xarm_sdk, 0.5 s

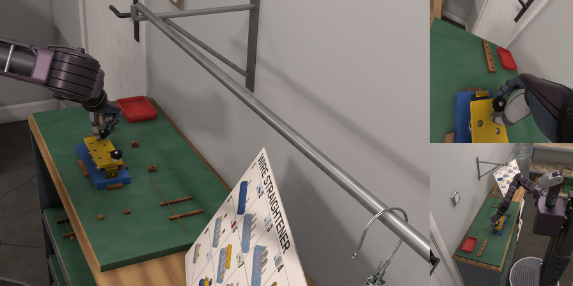R 418 -109 82, -1 -1 -100, 75 66 -1, 32, tips 11 16 105, 19 61 105, 5 60 106, -8 36 47, -18 35 43. Base. Camera -47 -1505 841, 44 76 -47, 87 -48 3
arm.set_servo_cartesian([418.4, -108.8, 82.2, -179.2, 0.1, 131.2])
arm.set_gripper_position(338)
arm.move_thumb(11.0, 15.9, 104.6)
arm.move_index(18.9, 60.7, 105.5)
arm.move_middle(5.3, 60.4, 105.6)
arm.move_ring(-8.4, 36.4, 47.2)
arm.move_little(-18.1, 34.9, 42.6)
base.move(0.0, 0.0, 0.0)

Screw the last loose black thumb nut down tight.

arm.set_servo_cartesian([419.7, -109.2, 83.4, -179.6, -0.3, 155.4])
arm.set_gripper_position(348)
arm.move_thumb(12.0, 16.4, 104.6)
arm.move_index(20.0, 61.3, 105.5)
arm.move_middle(5.3, 62.3, 105.5)
arm.move_ring(-8.3, 33.6, 54.5)
arm.move_little(-17.7, 33.3, 49.4)
base.move(0.0, -0.2, 0.0)
